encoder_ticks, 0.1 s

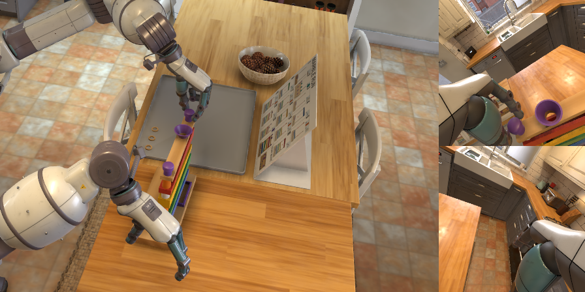R joints 143 65 -73 87 67 -98 43, 777 -553 287, 0 0 -100, 87 -50 0, 119, tips 21 -14 152, 30 130 154, 6 130 155. L joints 153 22 -87 85 82 -86 59, 817 -45 304, 0 0 -100, -100 8 0, 2, tips 3 -42 153, 43 -74 155, 9 -56 87. Torso joints 284. Base. Camera 816 -1384 1345, 6 75 -65, 99 3 12
3678,2793,1216,3033,2810,936,2541,119,21,-14,152,30,130,154,6,130,155,3788,2303,1062,3014,2982,1068,2714,2,3,-42,153,43,-74,155,9,-56,87,284,0,0,2048

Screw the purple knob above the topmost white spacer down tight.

3678,2793,1216,3033,2810,935,2541,119,21,-14,152,30,130,154,6,130,155,3788,2303,1063,3014,2982,1067,2713,14,12,-32,153,34,-81,154,9,-56,87,284,0,0,2048
